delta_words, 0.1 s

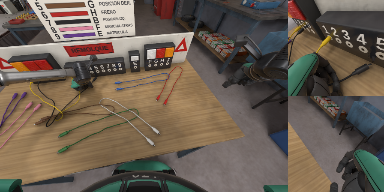R 351 311 312, -17 97 20, 77 0 64, 13, tips 17 27 106, 17 67 107, 6 43 74, -10 40 66, -21 39 60. L -329 452 419, 7 97 24, 95 1 -32, 0, tips 18 -38 107, 19 -52 109, 6 -43 74, -10 -40 66, -21 -39 60. Base. Head 0 46. Camera 451, 0 79 61, 100 0 0

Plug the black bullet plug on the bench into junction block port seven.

R right 0 close 1t500500500i500500500m500500500r500500500l500500500 L up 12t502488492i503513491m500500498r500500497l500500498 B500500500
